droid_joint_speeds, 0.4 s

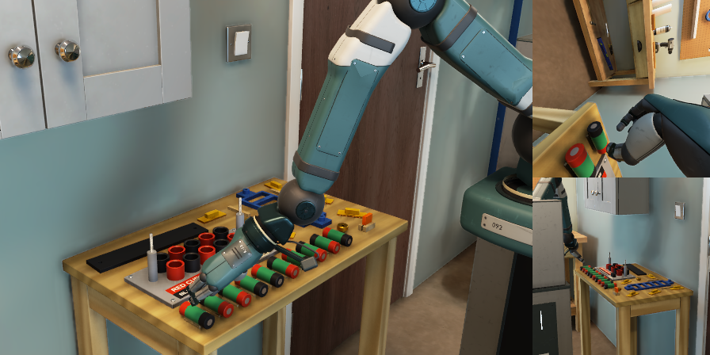R joints 40 44 117 -31 -53, 487 -382 61, -2 -62 -79, 100 0 -2, 14, tips 15 26 124, 16 66 124, 7 44 74. Torso joints 657. Base. Camera 1113 301 628, -70 -62 -35, -66 75 2

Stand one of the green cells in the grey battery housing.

[0.00, 0.09, -0.03, -0.06, 0.00, 0.80, -0.001, -0.034, 0.010, -0.004, 0.036, 0.010, -0.002, 0.000, 0.004, 0.000, 0.000, 0.000, 0.000]
